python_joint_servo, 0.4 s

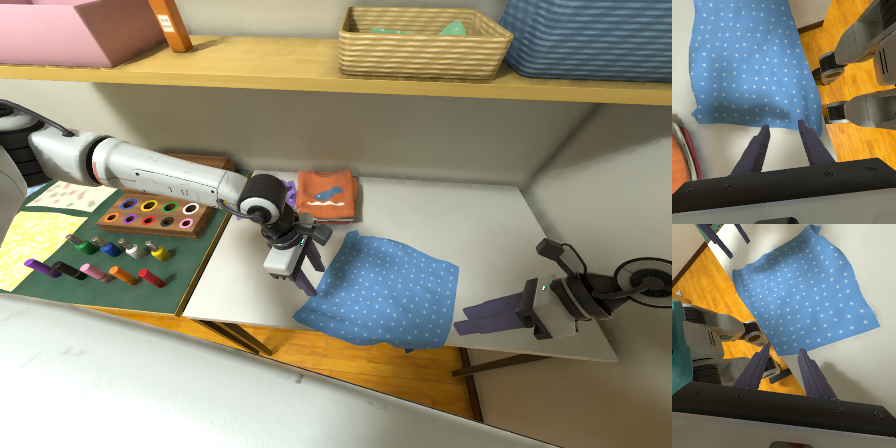R joints 52 74 -73 116 -77 61 -19, 336 -216 868, -10 53 -84, 74 -53 -42, 52. L joints 89 47 -112 123 -99 58 -15, 348 121 862, -1 -25 -97, -100 2 1, 52. Torso joints 399. Base. Head 14 52. Camera 143 18 1361, 60 15 -79, 24 -97 0
right.servo_j([0.899, 1.294, -1.279, 2.022, -1.344, 1.070, -0.326])
right.gripper.move(0.052)
left.servo_j([1.555, 0.828, -1.954, 2.148, -1.730, 1.010, -0.259])
left.gripper.move(0.052)
torso.move(0.399)
base.move(0.000, 0.000, 0.000)
head.move(0.245, 0.906)

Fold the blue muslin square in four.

right.servo_j([0.995, 1.236, -1.346, 2.105, -1.565, 1.121, -0.312])
left.servo_j([1.572, 0.754, -1.951, 2.023, -1.639, 1.013, -0.419])
